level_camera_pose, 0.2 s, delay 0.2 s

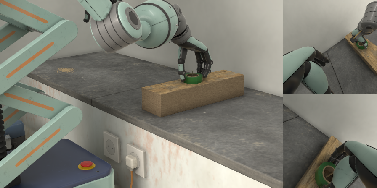R 146 369 1412, 1 100 1, 79 -1 61, 56, tips 15 10 125, 21 82 126, 4 81 126, -12 76 122. L -120 185 1436, 0 100 0, -80 0 -60, 96, tips 15 12 123, 21 -106 124, 4 -106 125, -13 -107 122. Camera 459, -1 29 96, 100 3 0
R537592603501600501579499561056t500500500i500500500m500500500r500500500 L470546609500600500420500440096t500500500i500500500m500500500r500500500

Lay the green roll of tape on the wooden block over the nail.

R536591603501600501579499561059t500498500i500501499m500502500r500502500
